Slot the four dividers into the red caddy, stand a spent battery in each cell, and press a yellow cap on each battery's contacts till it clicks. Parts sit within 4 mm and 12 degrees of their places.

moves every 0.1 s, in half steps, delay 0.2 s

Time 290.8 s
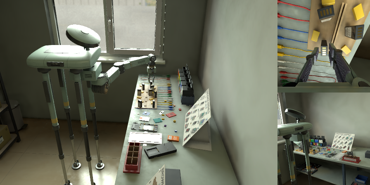C527 R534740783500600500401500489031e456688737

hold
hold
hold
hold
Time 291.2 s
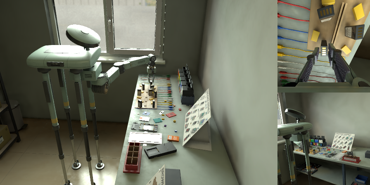C527 R534740783500600500401500489021e456688737

hold
R500500500500500500495
hold
hold
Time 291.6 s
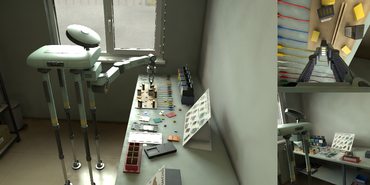C527 R534740783500600500401500489020e456688737

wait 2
R500480500
R500456500
R501420497
R499402487
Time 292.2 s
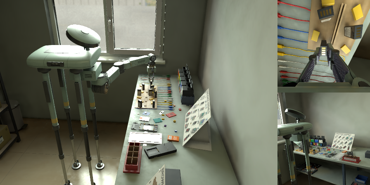C527 R534736783500600500401500489019e457686737

R493414445
R486440398500502500500
R481472370e425476517
R480492357498502501500e433478511
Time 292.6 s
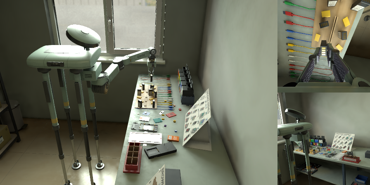C527 R533719772500600501401500489019e451678737

R480502357496502501500e451484506
R480502355496502501500
R478502358496502501500
R480502351498504501500
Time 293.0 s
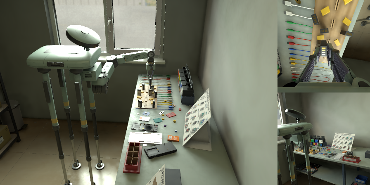C527 R529718742500600501400500490019e440673739

R480502355
R481502355498504501500
R481502355
R481502353496504501500
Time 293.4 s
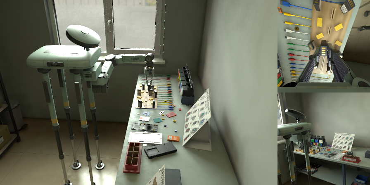C527 R525718711500600501400500493019e440671738

R480502355
R481502353498504501500e564496481
R480500357e571490474
R482500357498504501500e576478464
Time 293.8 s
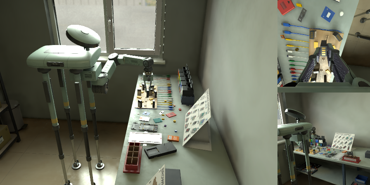C527 R520719680500600501400500495019e450668735

R481500355e582474453
R480502357497504499500e592488444
R481502359e600502437
R482500357498504501500e610514424
